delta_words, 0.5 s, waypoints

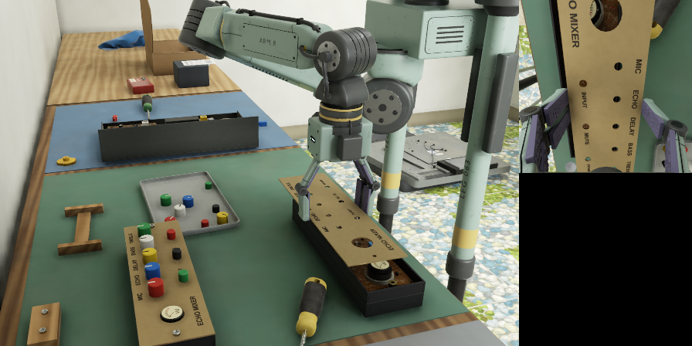R 118 396 768, -1 100 0, -96 -1 -28, 90. Base. Camera 487, 0 40 92, 100 1 0

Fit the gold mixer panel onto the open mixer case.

R right 26 down 15 near 6 tipright 1 close 9 B500500500
